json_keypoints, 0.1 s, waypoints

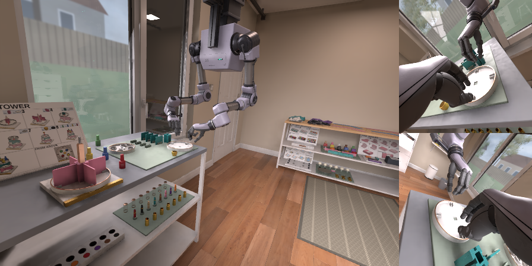R 306 -62 78, 13 35 -93, 33 87 37, 16, tips 15 32 124, 22 62 125, 5 62 125, -11 40 66, -27 37 59. L 288 84 77, 20 -31 -93, -51 78 -37, 16, tips 15 -31 125, 22 -62 125, 5 -62 125, -11 -40 66, -27 -38 60. Base. Camera 1018 899 390, -67 -70 -24, -73 67 8
{"right": {"points": [290.5, -104.1, 189.6, 299.9, -77.6, 71.6, 311.6, -46.6, 84.8], "thumb": [15.0, 31.7, 124.2], "index": [21.8, 62.3, 125.4], "middle": [5.0, 62.3, 125.2], "ring": [-11.3, 40.1, 65.9], "little": [-27.0, 37.5, 59.4]}, "left": {"points": [263.8, 121.7, 188.3, 279.2, 98.2, 70.3, 297.4, 70.3, 83.6], "thumb": [14.6, -31.2, 124.8], "index": [21.8, -62.5, 125.1], "middle": [5.0, -61.6, 125.5], "ring": [-11.3, -40.3, 65.7], "little": [-27.1, -38.0, 59.6]}, "base": [0.0, 0.0, 0.000]}

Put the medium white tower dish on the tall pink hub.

{"right": {"points": [290.1, -106.1, 179.2, 299.2, -80.1, 61.0, 311.3, -48.5, 74.5], "thumb": [14.9, 30.8, 124.2], "index": [22.0, 63.1, 125.5], "middle": [5.0, 62.9, 125.3], "ring": [-11.4, 40.1, 66.0], "little": [-27.2, 37.4, 59.4]}, "left": {"points": [262.6, 119.7, 177.6, 278.7, 95.7, 59.8, 297.0, 68.4, 73.2], "thumb": [14.6, -31.5, 124.7], "index": [22.1, -63.2, 125.1], "middle": [5.0, -61.5, 125.5], "ring": [-11.5, -40.3, 65.8], "little": [-27.4, -37.9, 59.7]}, "base": [-0.9, -0.1, -0.001]}
